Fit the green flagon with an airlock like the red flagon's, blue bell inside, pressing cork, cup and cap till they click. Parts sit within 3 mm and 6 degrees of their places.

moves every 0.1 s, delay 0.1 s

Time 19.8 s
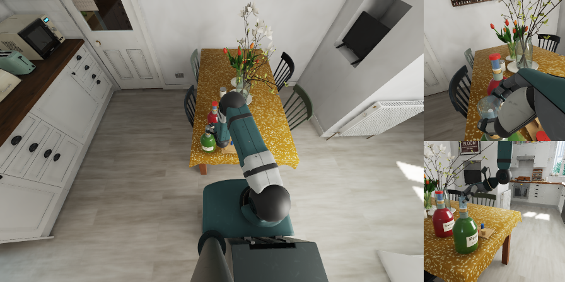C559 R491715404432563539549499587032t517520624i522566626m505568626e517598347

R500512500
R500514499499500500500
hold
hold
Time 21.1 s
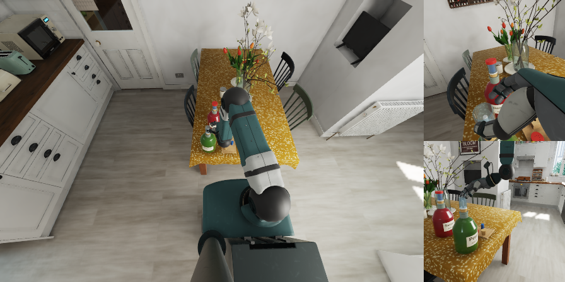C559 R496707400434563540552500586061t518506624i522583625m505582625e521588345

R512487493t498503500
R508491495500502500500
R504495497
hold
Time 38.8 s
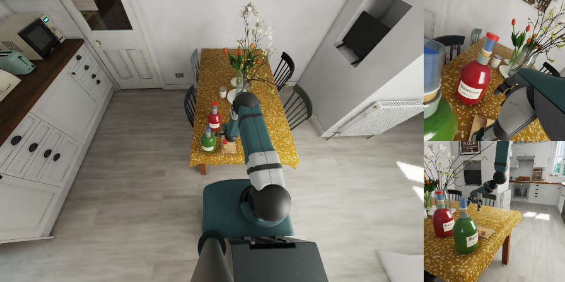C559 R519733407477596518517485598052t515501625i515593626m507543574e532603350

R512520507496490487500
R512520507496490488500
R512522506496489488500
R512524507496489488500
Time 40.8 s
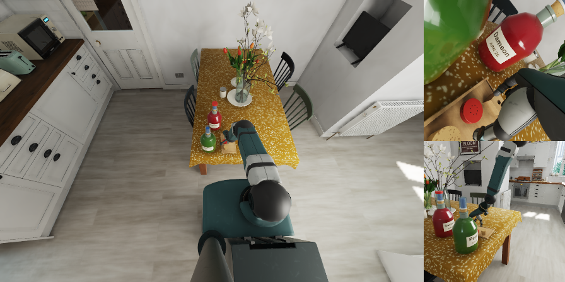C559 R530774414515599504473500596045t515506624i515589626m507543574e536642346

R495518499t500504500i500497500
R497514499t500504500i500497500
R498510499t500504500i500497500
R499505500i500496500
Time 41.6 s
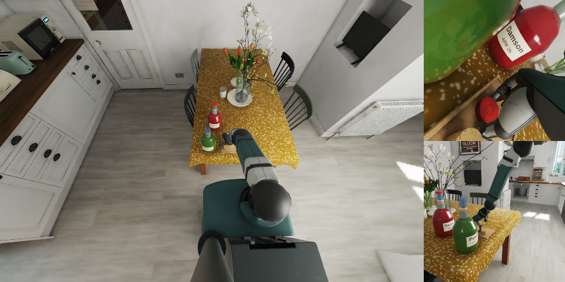C559 R529781414515599504473500596033t515514624i515581626m507543574e535651343

Rt500503500i500495500
Rt500504500i500495500
Rt500504500i500494500
Rt500499500i500498500
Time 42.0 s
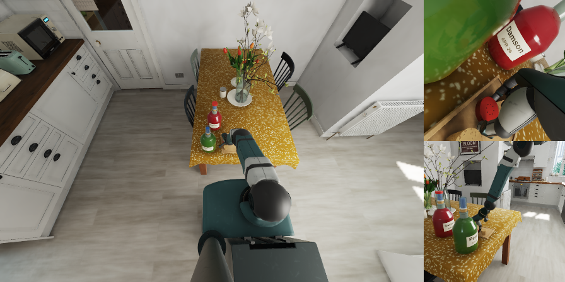C559 R529781414515599504473500596028t515517625i515576626m507543574e535651343

Rt501504499i501494499
Rt501510498i501490498m500500497
Rt501514498i501487498
R500499500i501488498m500500497
R500491500t500514498i501486497m500500497
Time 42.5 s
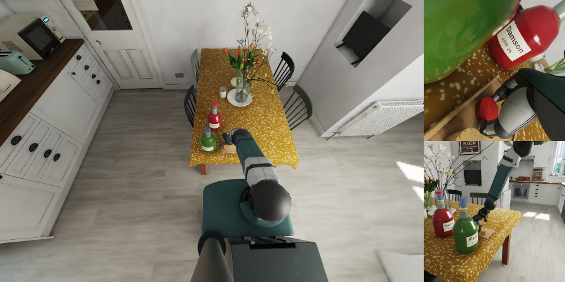C559 R529781414515599504473500596026t515517624i515574625m507543571e535651343

R500482500m500500497
R499472500500499500500m500500497
R498463499
R496454499t501514498m500500497
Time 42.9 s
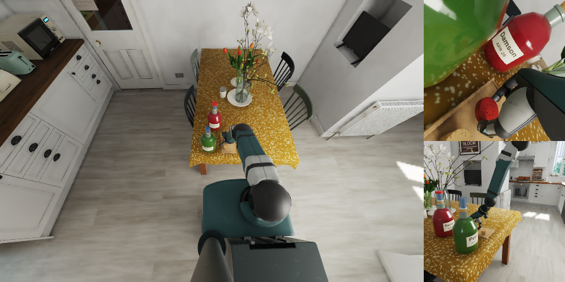C560 R528771414515599505472500596026t515517624i514574625m507543568e535636348

R493449498499499500500
R490447497499498500500
R488447496499497500500m500501498
R486447496500497500500
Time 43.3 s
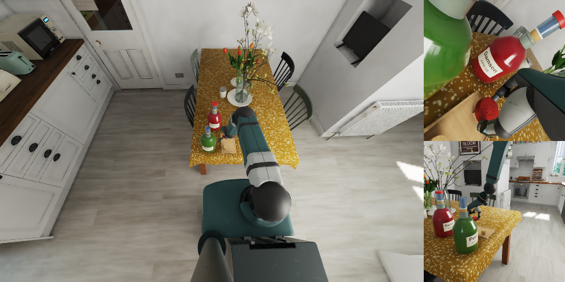C560 R525749413515599505470500595026t515517624i514573625m507543565e532611351

R484447496500497500500
R482448495499497500500
R481448495499496500500
R480449494499496500500
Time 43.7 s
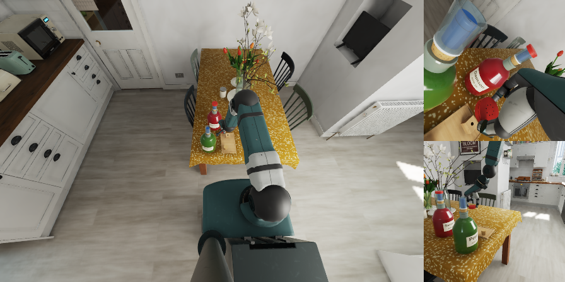C559 R518725411515599506465499594026t515517624i514573625m507544564e528589347

R479451494499496500500
R478455494499496500500
R476460494500495500500
R476470493500495500500
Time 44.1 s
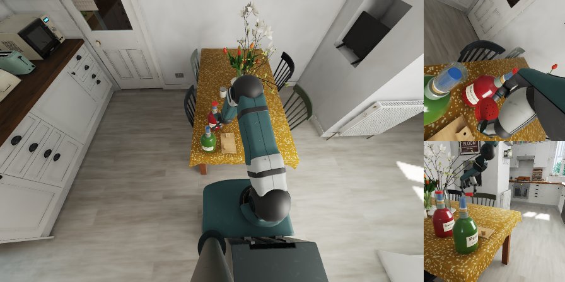C559 R509705408514599507459500591026t515517624i514573625m507544564e525572339

R475479493499495500500
R474491493499495500500
R473501492500495500500
R475508493500495500500
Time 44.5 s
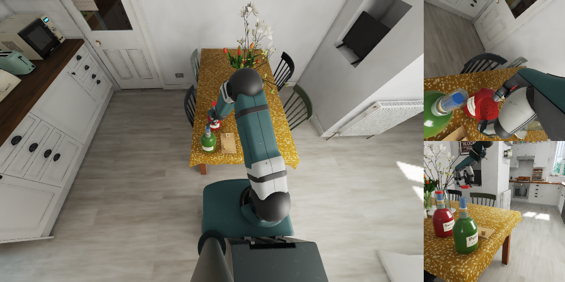C559 R498697405514599507452500588026t515517624i514573625m507544564e519568336

R479511494500496500500
R486512496
R494512498500499500500
R498511499t500514498m500501499
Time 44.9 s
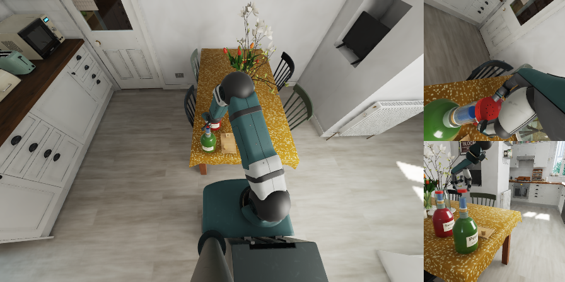C559 R491702403513599508448500585026t515517624i514573625m507544564e516572337

R499510500
R499505500
hold
hold
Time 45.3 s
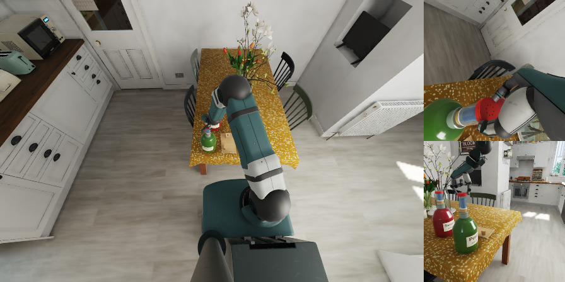C560 R490705403513599508448500585027t515517624i514573625m507545563e515574338

hold
R500502500
R500503501
R500505501
R500506500
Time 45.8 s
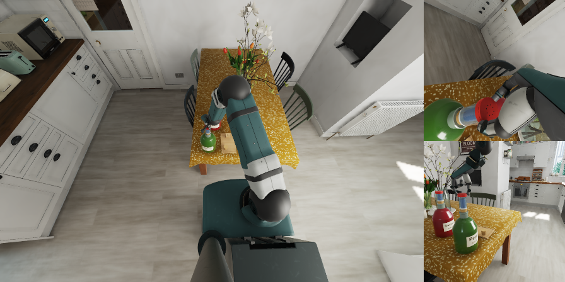C559 R490706403513599508448500585027t514517624i514573625m507545563e515576338

R500507500
R500507500
hold
hold
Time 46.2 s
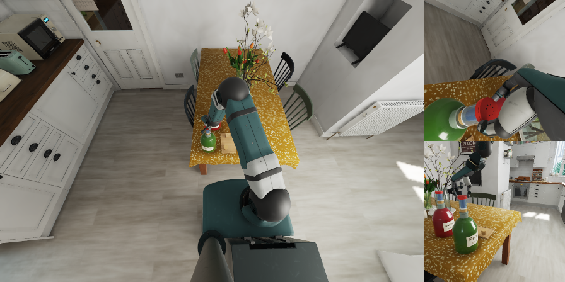C559 R490709403513599508448500585027t514517624i514573625m507545563e515578339

hold
R500500500t500511498i502490498
R500501500t500504500i501497500
Rt500499500i500501500
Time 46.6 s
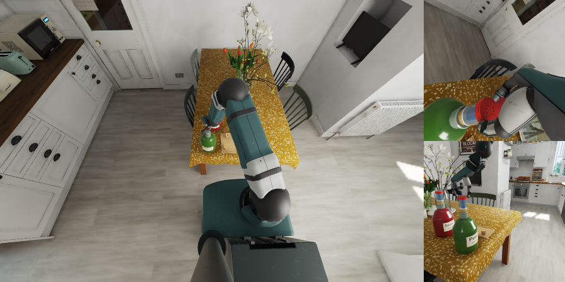C559 R490709403513599508448500585027t514517624i515574625m507545563e515578339

R501499500t500497500i499503500
R501496500t500495500i499505500
R500493500t501493500i500508500m500499505
R501491498t501496500i501506500m500498507
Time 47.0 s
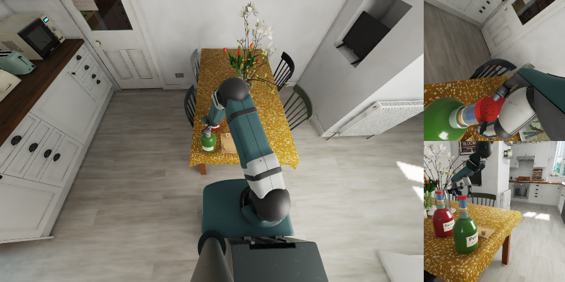C560 R490708403513599508448500585033t514513624i514578625m507545563e515576339

R502491495t501499500i501503500m500498507
R505493492m500500506
R507496488t500501500m500500505
R508498486500501500500
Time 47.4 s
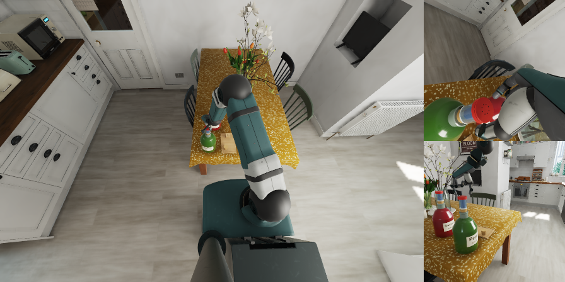C559 R492705400514599508448500585037t515511624i515583625m507543572e516572337

R508501486
R507504489
R505505494
R502506497
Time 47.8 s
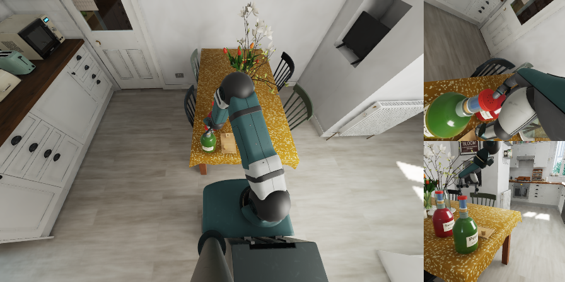C559 R495706395514599508448500586037t515511624i515583625m507543574e517572337

R501507499
R500508500
R501512500
R502515500
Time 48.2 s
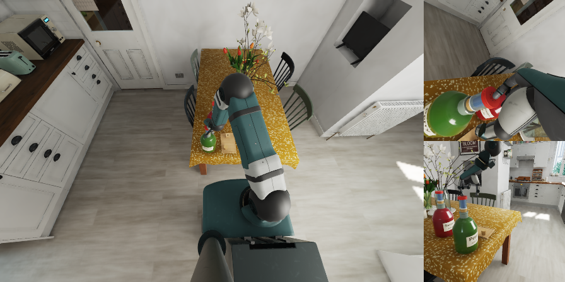C559 R495707395513599510449498586036t515511624i514582625m507543574e516573338

R502518500
Ri502501501
hold
Ri503502502
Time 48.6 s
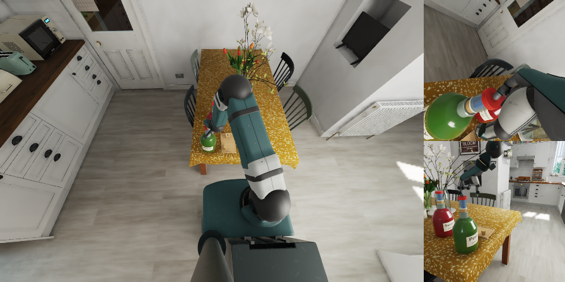C559 R494708396512599512449495586036t515511624i513581624m507543574e515574339

Ri503503502
Rt500495500i504509502
R503509500t500486500i505521501
R503502500i506523500
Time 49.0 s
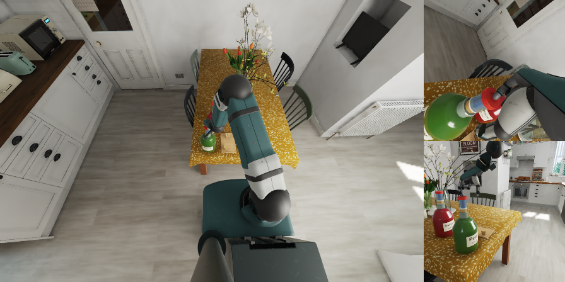C559 R494707395512599512449496586042t515506625i514583626m507543574e515574339

R502492503i506524497
R503480504497501499500i503511497
R509476503498502500500i498499500
R515479506499503500500i496493501
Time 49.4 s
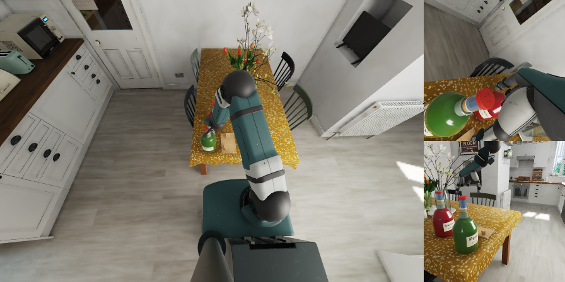C559 R497701395513599508450500587062t515497624i519605624m507543574e518568335

R520484513500504500500i496492501
R523487516500505500500i498495500
R523489514500505500500
R520491510500504500500
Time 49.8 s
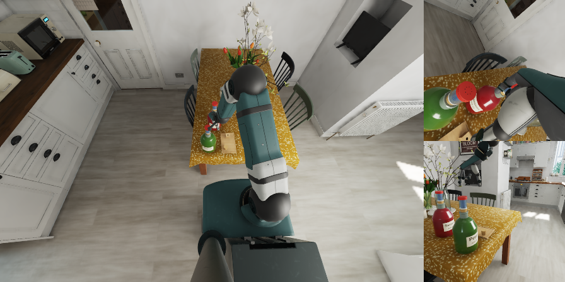C560 R505695401514599507456500590058t515497624i515597625m507543574e524564333

R515493508500503500500
R511495506500502500500
R506498503
hold
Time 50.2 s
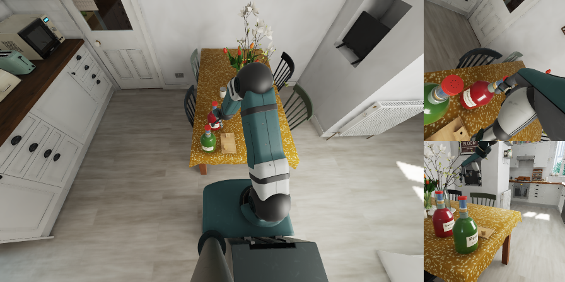C560 R510693403514599507459500591058t515497624i515597625m507543574e527563333

R501500500500500500500
hold
hold
hold
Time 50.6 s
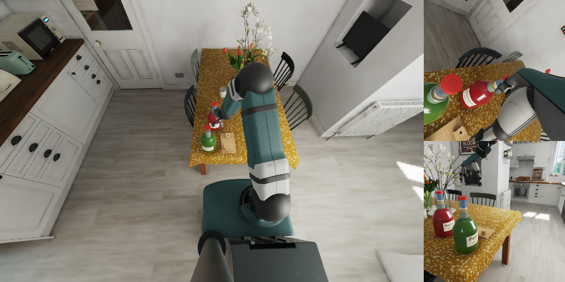C560 R510693403514599507460500591058t515497624i515597625m507543574e527563333

hold
hold
hold
hold
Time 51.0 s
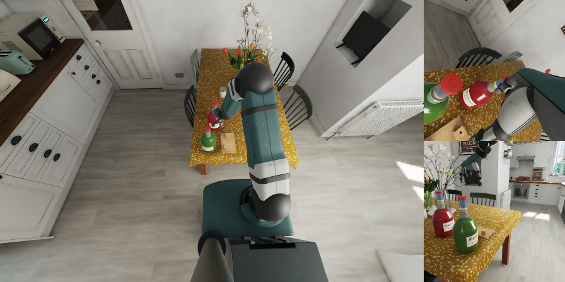C559 R510693403514599507460500591058t515497624i515597625m507543574e527563334

done
